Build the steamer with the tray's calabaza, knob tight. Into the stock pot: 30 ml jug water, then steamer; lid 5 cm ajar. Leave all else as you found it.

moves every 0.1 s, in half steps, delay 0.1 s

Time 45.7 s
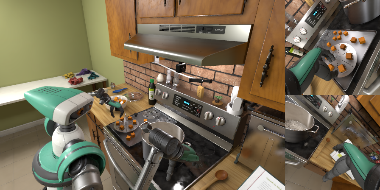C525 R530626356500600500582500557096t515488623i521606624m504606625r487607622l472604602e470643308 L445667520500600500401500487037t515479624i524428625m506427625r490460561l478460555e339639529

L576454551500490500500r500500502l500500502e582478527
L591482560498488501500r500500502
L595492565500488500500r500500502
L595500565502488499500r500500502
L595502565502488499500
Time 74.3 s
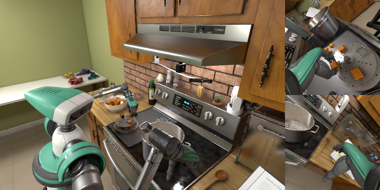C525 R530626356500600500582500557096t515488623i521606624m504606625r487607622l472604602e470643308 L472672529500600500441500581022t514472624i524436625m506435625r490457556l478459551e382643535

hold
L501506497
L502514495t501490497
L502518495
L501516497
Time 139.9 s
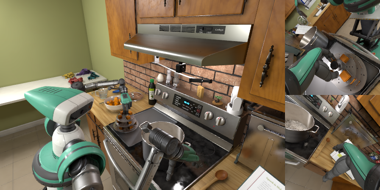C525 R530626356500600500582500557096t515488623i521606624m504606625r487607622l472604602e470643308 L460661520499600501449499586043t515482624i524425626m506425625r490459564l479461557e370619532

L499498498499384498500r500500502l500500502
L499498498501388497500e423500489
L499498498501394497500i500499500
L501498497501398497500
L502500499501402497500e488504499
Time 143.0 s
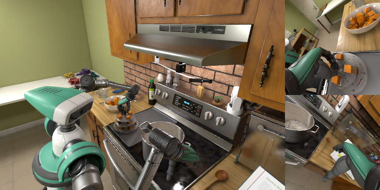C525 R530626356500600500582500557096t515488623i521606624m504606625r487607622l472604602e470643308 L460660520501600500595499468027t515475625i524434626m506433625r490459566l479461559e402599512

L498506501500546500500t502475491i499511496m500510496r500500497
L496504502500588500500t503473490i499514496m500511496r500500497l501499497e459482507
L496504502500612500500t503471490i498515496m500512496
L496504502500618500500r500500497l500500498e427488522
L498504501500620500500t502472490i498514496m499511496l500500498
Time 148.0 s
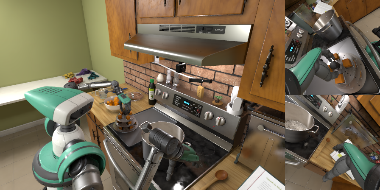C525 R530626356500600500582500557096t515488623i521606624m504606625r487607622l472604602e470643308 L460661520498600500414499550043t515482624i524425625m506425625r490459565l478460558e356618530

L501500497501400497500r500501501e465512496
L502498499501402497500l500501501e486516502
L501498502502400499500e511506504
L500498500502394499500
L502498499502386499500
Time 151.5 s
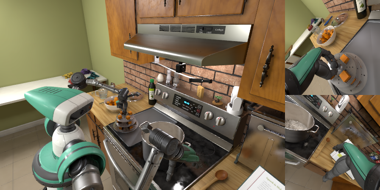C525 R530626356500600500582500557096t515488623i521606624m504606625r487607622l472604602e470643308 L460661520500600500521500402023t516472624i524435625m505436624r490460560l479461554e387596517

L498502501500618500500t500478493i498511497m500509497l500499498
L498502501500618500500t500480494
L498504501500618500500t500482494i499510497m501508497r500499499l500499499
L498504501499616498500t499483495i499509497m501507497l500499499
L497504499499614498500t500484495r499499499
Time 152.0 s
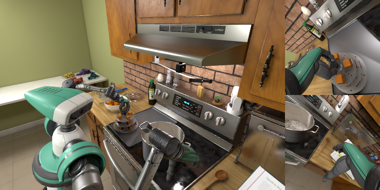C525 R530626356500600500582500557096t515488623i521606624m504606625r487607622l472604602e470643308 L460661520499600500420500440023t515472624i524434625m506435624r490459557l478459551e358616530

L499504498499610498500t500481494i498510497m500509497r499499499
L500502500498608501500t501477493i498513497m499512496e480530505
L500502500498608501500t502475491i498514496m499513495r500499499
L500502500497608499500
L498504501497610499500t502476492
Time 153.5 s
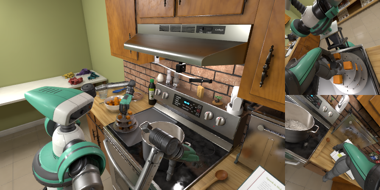C525 R530626356500600500582500557096t515488623i521606624m504606625r487607622l472604602e470643308 L460661520501600500565499576023t515473624i524435625m506436624r490457556l478459551e398616525

L498502501501570502500t502480494i499509497e539424441
L498502501501540502500
L496504502499514503500
hold
Lt501478493i498509497m500508497
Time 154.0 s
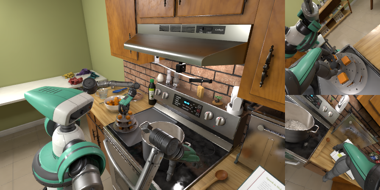C525 R530626356500600500582500557096t515488623i521606624m504606625r487607622l472604602e470643308 L460661520501600499586500552023t515473624i524435625m506436624r490457556l478459551e403606517

L498502501
hold
Lt502477493i499510497
Lt501485496i499507498m500506498
L498500501t500496500i500502500m500501500e501492493
L498496501t500501500i500499500m500499500
Lt500501500i500498500m500499500
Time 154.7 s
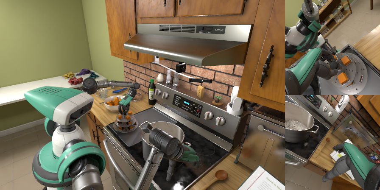C525 R530626356500600500582500557096t515488623i521606624m504606625r487607622l472604602e470643308 L460661520500600499586500552025t514474624i523434625m505435625r490457556l478459551e403605516

L498498501500486500500t500501500i500498500m500498500
L500500500502446499500t500502500i500497500m500498500e475528531
L500500500502406499500t501506500i500493500m500492500r500501502l500501501e450550555
L496500502500386500500r500500504l500502505e427554562
L496498502497382499500m501494500r500501504e409540552
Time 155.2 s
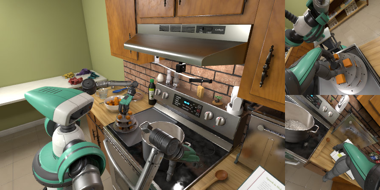C525 R530626356500600500582500557096t515488623i521606624m504606625r487607622l472604602e470643308 L460661520500600501555499584036t515479624i523428625m505429625r490457557l478459551e394613525

L497498499497382499500r500503504e399536543
L499496498499382498500i500499500r500502504l501500502e393536535
L499496498500380500500r500501505
L500498500499380498500l501500502
L500498500499382498500l500500502
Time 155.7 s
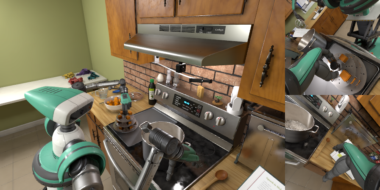C525 R530626356500600500582500557096t515488623i521606624m504606625r487607622l472604602e470643308 L460661520499600500455499589042t515482624i523425625m506425625r490460565l479461557e368620532

L499498498499384498500e411504492
L499498498501388497500l500500502
L499498498501390497500
L501498497501394497500
L502498499501396497500e497496497
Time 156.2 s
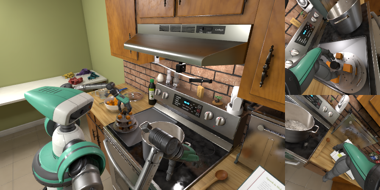C525 R530626356500600500582500557096t515488623i521606624m504606625r487607622l472604602e470643308 L459661520499600499401500510042t515482624i523425625m506425625r490460566l479461560e352620530

L502498499502394499500e521490502
L501498502502390499500
L503498501502388499500
L502498499503384501500
L502500499501382502500
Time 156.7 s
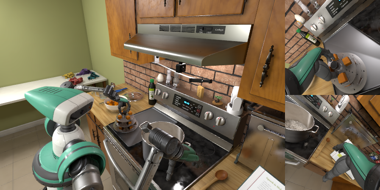C525 R530626356500600500582500557096t515488623i521606624m504606625r487607622l472604602e470643308 L460661520501600499434499425042t515482624i523425625m506425625r490460566l479461560e364612529

L502498499503382501500e608438467
L500498500501382502500e607442456
L500498500502382504500
L500498500502382504500e596480461
L500500500502382504500e587480454
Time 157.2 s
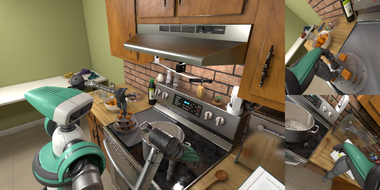C525 R530626356500600500582500557096t515488623i521606624m504606625r487607622l472604602e470643308 L460661520501600499532499405042t515482624i523425625m506425625r490460566l479461560e389601520

L500500500501382502500e573482454
L500498500501384502500e563488459
L500498500501412502500
L500498500500456500500
hold
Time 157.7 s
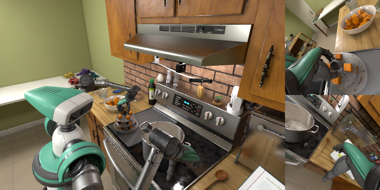C525 R530626356500600500582500557096t515488623i521606624m504606625r487607622l472604602e470643308 L460661520500600500595500468042t515482624i523425625m506425625r490460566l479461560e402599512

hold
hold
hold
L500496500t500496500i500502500m500503500
L498494501501500502500t500491500i500508500m500508500
L498496501t500498500i500502501m500502501
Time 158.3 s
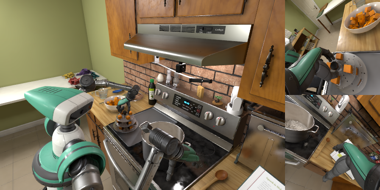C525 R530626356500600500582500557096t515488623i521606624m504606625r487607622l472604602e470643308 L460660520500600500595500469039t515480624i523426625m506426625r490460566l479461560e402599512

L500502500t501491498i500503500m500503499r500500499l500500499
Lt502481495i499507498m500507497r500500497l501500497
Lt503470490i499514496m499514495
L498502501t503472490i499512497m499512496r500500497l501499497
L496506502500508500500i499513496m499512496r500500497
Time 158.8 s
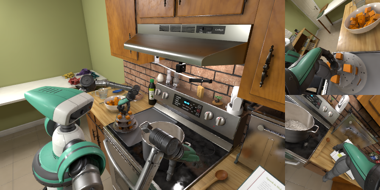C525 R531626356500600500582500557096t515488623i521606624m504606625r487607622l472604602e470643308 L460661520500600500595500469023t516471623i523433624m506433624r490460563l479461557e403599512

L496506502500548500500t502474490m500512496l500500498e480488500
L496506502500590500500r500500497l500500498
L496506502500612500500t502473490m500512496l500500498e440480514
L499506503498618501500i498512497r500499497l500499498
L499506503498618501500
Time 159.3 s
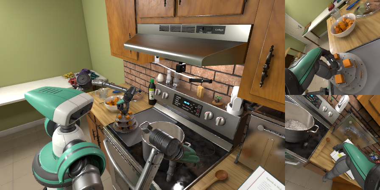C525 R530626356500600500582500557096t515488623i521606624m504606625r487607622l472604602e470643308 L460661520500600501560500420022t516471623i524433624m506433624r490460559l479460553e392595515

L499506503500620500500e405530552
L499506503499620498500t502474490r500499498l500499498e397562564
L499506503499618498500t502475491m500511496
L499506503500618500500
L501506502500618500500t502476491i499511497r499498499
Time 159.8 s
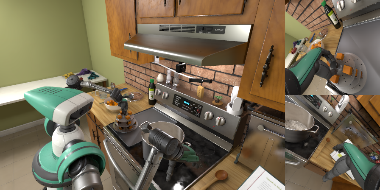C525 R530626356500600500582500557096t515488623i521606624m504606625r487607622l472604602e470643308 L459661520500600500470500405023t515471623i523434625m506433624r490458556l478458551e372605525

L501506502500618500500t502477492i499510497m500510497
L501506502499616498500e431564512
L503506501499612498500
L503506501497610499500
L503506501497610499500
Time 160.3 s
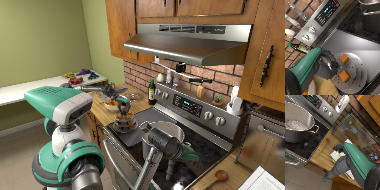C525 R530626356500600500582500557096t515488623i521606624m504606625r487607622l472604602e470643308 L459661520500600501401500485023t515471624i524434624m506434624r490457555l478458551e352623531

L503506501497610499500t502478493i498509498e531532515
L502506499500614500500m500509497
L502506499498618501500
L504506498498620501500
L502506499497620499500t502479493e601494500
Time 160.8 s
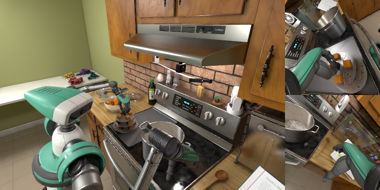C525 R530626356500600500582500557096t515488623i521606624m504606625r487607622l472604602e470643308 L459661520500600500434500575023t515471624i523434625m506434624r490457555l478458551e367627534

L502506499498620501500
L502506499498618501500e612490480
L501506497499608503500
L501506497501592502500t501478492e580490477
L501506497501580502500e563482474
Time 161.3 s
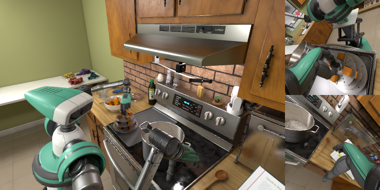C525 R530626356500600500582500557096t515488623i521606624m504606625r487607622l472604602e470643308 L460661520501600499527501596023t516471624i523434625m506434624r490457555l478458551e391624530

L501508497501576502500e553442461
L500508496501578502500t501476492i499510497e550412445
L499506498501578502500t500475491i499511497m500509497e545408434
L498506501501564502500t499474491e534434445
L496506502500536500500
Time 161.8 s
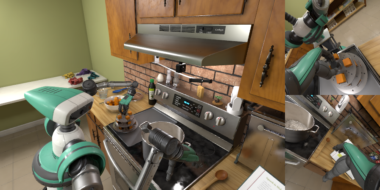C525 R530626356500600500582500557096t515488623i521606624m504606625r487607622l472604602e470643308 L460661520500600500581500559023t518471624i523433625m506435624r490457555l478458551e403607517

Lt497475491
hold
Lt496476492
hold
Lt495477492i499510497m501508497
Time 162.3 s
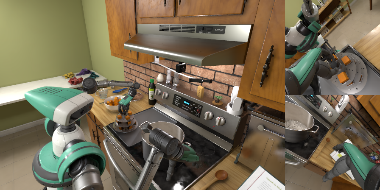C525 R530626356500600500582500557096t515488623i521606624m504606625r487607622l472604602e470643308 L460661520500600500586500551023t518471624i523433625m505435624r490457555l478458551e403606517

L498504501t497487496i500506498m501504498
L498502501t500499500i500501500m500501500e506494495
L498500501t500501500i500499500m499499500e504492494
Lt500501500i500498500m499498500
L498502501500482500500t500501500i500498500m500497500e494510511
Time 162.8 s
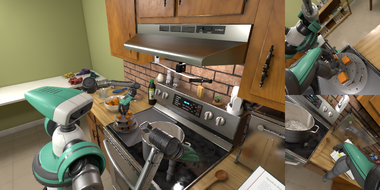C525 R530626356500600500582500557096t515488623i521606624m504606625r487607622l472604602e470643308 L460661520500600500586500551027t519474624i523432625m505433624r490457555l478458551e403605516

L500502500500438500500t500502500i500497500m500497500e471534537
L499500503500402500500t499508500i500494500m501494501r500501502l500501501e448554559
L497500503500388500500t498508500m501494501r500502506l501502505e426552560
L496498502500386500500t497505500i501497500r500501504l500501504e412546553
L497496499499384498500r500503504l501502504
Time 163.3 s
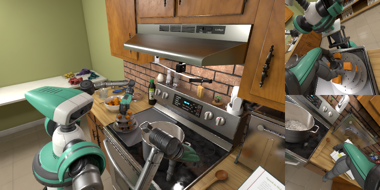C525 R530626356500600500582500557096t515488623i521606624m504606625r487607622l472604602e470643308 L460661520500600501526500597041t517482624i523425625m506426625r490458560l478460555e390615527

L499498498499384498500m500499500r500502504l501502503e392532533
L499498498499384498500l501501503
L500498500499384498500m500499500
L500498500499386498500r500500502l500500501e396508499
L499498498499388498500l500500501
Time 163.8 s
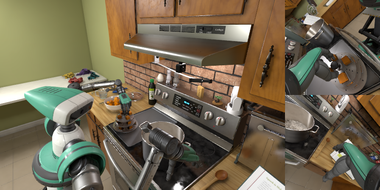C525 R530626356500600500582500557096t515488623i521606624m504606625r487607622l472604602e470643308 L460661520499600500431499572042t515482624i524425625m506425625r490460564l479462558e364620532

L499498498501390497500e424500488
L501498497501394497500r500499501l500499501
L501498497501398497500e464500492
L502498499501404497500e488504499
L503498501501436497500
